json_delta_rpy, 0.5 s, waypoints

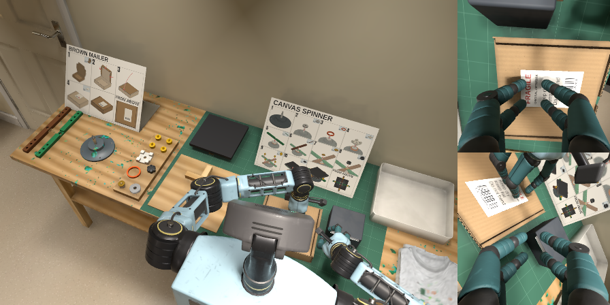R 427 -151 125, 67 20 -71, 72 -42 56, 18, tips 18 -17 131, 19 17 131, -19 17 131, -19 -17 131. L 491 -21 81, 3 -8 -100, -99 -12 -2, 22, tips 18 19 131, 19 -19 131, -19 -20 131, -19 19 131. Base. Camera -227 -53 1270, 58 25 -78, 40 -92 0

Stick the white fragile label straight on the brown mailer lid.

{"right": {"position": {"x": 2.1, "y": -42.6, "z": 24.1}, "rotation": {"roll": 8.5, "pitch": 7.0, "yaw": -3.5}, "index": {"index_x": 0.0, "index_y": 0.0, "index_z": -0.1}, "middle": {"middle_x": 0.0, "middle_y": -0.1, "middle_z": -0.1}}, "left": {"position": {"x": -3.1, "y": 3.1, "z": -24.7}, "rotation": {"roll": 4.9, "pitch": 0.7, "yaw": -1.5}, "thumb": {"thumb_x": 0.0, "thumb_y": -0.5, "thumb_z": -0.1}, "index": {"index_x": 0.0, "index_y": -0.3, "index_z": 0.8}, "middle": {"middle_x": 0.0, "middle_y": -0.2, "middle_z": 0.3}, "ring": {"ring_x": 0.0, "ring_y": -0.4, "ring_z": 0.0}}, "base": {"forward": 0.1, "left": 0.0, "turn_left": 0.0}}
